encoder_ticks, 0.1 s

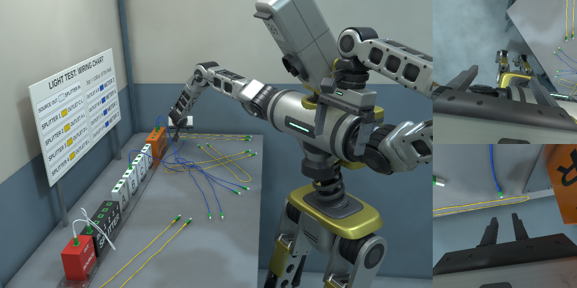R joints -37 106 -50 62 80 -34 -52, 51 -856 71, -43 -70 -57, 85 -52 0, 30. L joints 152 57 -82 135 -27 100 -92, 158 176 387, 8 -5 -100, -1 -100 5, 110. Torso joints 449. Base. Camera 792 742 726, -46 -80 -39, -86 51 -3
1623,3252,1475,2754,2958,1656,1456,30,3781,2702,1112,3584,1746,3189,1000,110,449,0,0,2048

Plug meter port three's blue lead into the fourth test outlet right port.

1623,3250,1479,2753,2955,1652,1461,30,3781,2702,1112,3584,1746,3189,1000,110,449,0,0,2048
